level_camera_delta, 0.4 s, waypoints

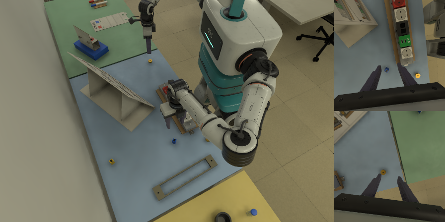R -104 856 993, 0 100 -1, -5 0 100, 59. L 43 838 458, 0 100 0, 91 0 41, 59. Base. Camera 947, 1 85 53, 100 -1 0

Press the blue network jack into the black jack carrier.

R500499501 L500525465500441500500 B500500500
